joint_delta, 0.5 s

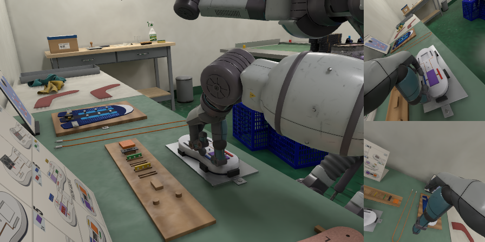R joints 126 48 -56 118 -105 107 -119, 654 -171 439, 0 0 -100, 100 0 0, 119, tips 21 -14 152, 30 130 154, 6 130 155. L joints 73 57 -49 120 84 -65 -26, 595 152 31, 1 -2 -100, -25 97 -2, 20, tips 24 -30 134, 25 -84 136, 9 -55 79. Torso joints 377. Camera 795 776 351, -21 -92 -32, -97 24 -7

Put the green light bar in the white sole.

L514494507514460497590506t500504500i499494499m500501509
